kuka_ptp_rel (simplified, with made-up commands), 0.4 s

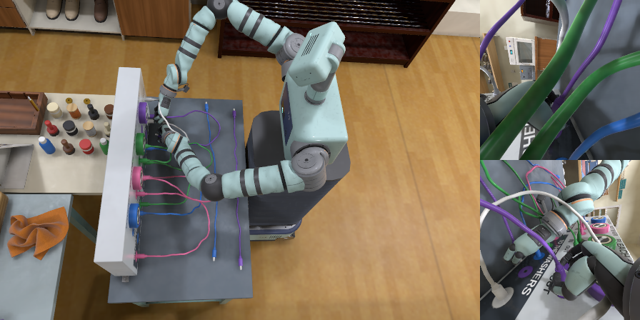R joints 103 52 -119 97 57 -3 2, 565 -99 163, 57 0 -82, 0 100 0, 4, tips 14 27 90, 15 50 92, 6 38 53. L joints 74 21 -92 68 43 -16 1, 563 -81 38, 61 -7 -79, 4 100 -6, 0, tips 15 -33 91, 17 -41 92, 5 -38 52. Torso joints 287. Base. Camera 413 653 1382, -13 -42 -90, -99 5 12

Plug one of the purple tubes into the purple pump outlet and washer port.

R: GRIP(0.0)
L: PTP_REL {A1 -3.15, A2 -2.55, A3 -0.22, A4 -3.69, A5 -5.11, A6 1.10, A7 -2.93}
L: SET_thumb({thumb_x 0.1, thumb_y -1.0, thumb_z -0.6})
